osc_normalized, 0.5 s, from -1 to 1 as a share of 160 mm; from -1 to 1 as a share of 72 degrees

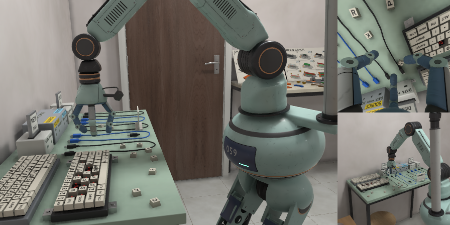R 484 -168 920, 0 1 -100, 97 23 0, 59, tips 0 -47 147, 28 16 135, -30 17 136. Base. Camera 690 659 1173, -48 -85 -23, -87 49 -2

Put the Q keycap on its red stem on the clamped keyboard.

[0.121, -0.020, 0.010, 0.000, 0.003, -0.288, 0.57, 0.000, 0.105, -0.083, -0.044, -0.024, 0.001, 0.053, -0.027, 0.002, 0.000, 0.000, 0.000]
